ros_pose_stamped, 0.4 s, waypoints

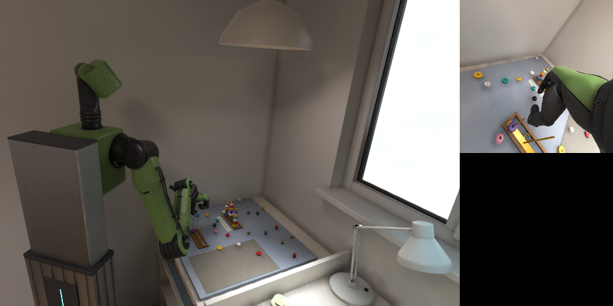R 394 -279 884, 9 -2 -100, 90 -42 9, 17, tips 17 24 106, 17 69 108, 6 44 73, -10 40 65. Base. Camera -734 -671 1624, 92 21 -33, 25 -97 7
pose: {position: {x: 0.3937, y: -0.2786, z: 0.8839}, orientation: {x: 0.843, y: 0.536, z: 0.032, w: 0.034}}
gripper: {position: 0.0174}
thumb: {thumb_x: 0.0168, thumb_y: 0.0241, thumb_z: 0.1064}
index: {index_x: 0.0169, index_y: 0.0694, index_z: 0.1078}
middle: {middle_x: 0.0061, middle_y: 0.0435, middle_z: 0.0730}
ring: {ring_x: -0.0100, ring_y: 0.0399, ring_z: 0.0650}
base: {forward: 0.0000, left: 0.0000, turn_left: 0.000}

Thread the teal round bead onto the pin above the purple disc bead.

pose: {position: {x: 0.4688, y: -0.3244, z: 0.8565}, orientation: {x: 0.892, y: 0.446, z: 0.068, w: 0.021}}
gripper: {position: 0.0175}
thumb: {thumb_x: 0.0166, thumb_y: 0.0242, thumb_z: 0.1064}
index: {index_x: 0.0167, index_y: 0.0700, index_z: 0.1082}
middle: {middle_x: 0.0061, middle_y: 0.0435, middle_z: 0.0741}
ring: {ring_x: -0.0100, ring_y: 0.0399, ring_z: 0.0660}
